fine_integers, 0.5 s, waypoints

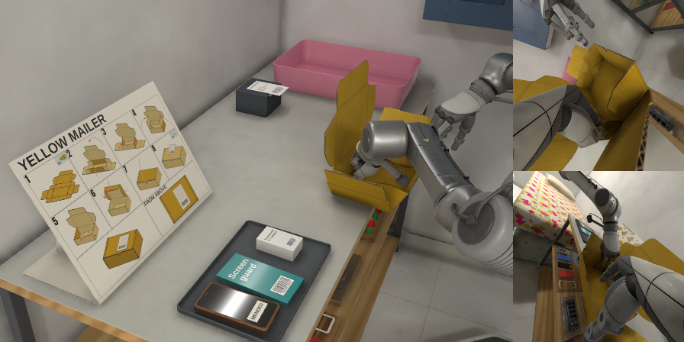R 361 -137 884, 20 9 -98, 57 80 19, 62, tips 10 -2 134, 16 104 136, 7 47 80, -11 44 71. L 521 45 833, 50 -2 -87, 4 100 0, 0, tips 17 -42 134, 18 -54 135, 7 -49 68, -11 -47 60. Base. Camera 210 1111 1512, 40 -75 -52, -88 -48 2
36094,-13665,88410,9253,28235,2221,6174,994,-247,13355,1631,10399,13571,665,4695,8039,-1064,4368,7131,52109,4541,83293,500,26183,-153,0,1710,-4164,13384,1812,-5423,13527,668,-4873,6770,-1070,-4688,6021,0,0,0

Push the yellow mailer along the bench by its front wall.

33706,-13626,83414,9719,28310,2723,6142,1024,-244,13361,1639,10338,13572,666,4699,8076,-1062,4367,7095,52169,4595,83120,490,26225,-132,0,1910,-7164,11984,2426,-2318,11770,670,-4793,6830,-1069,-4696,6024,2,2,-1
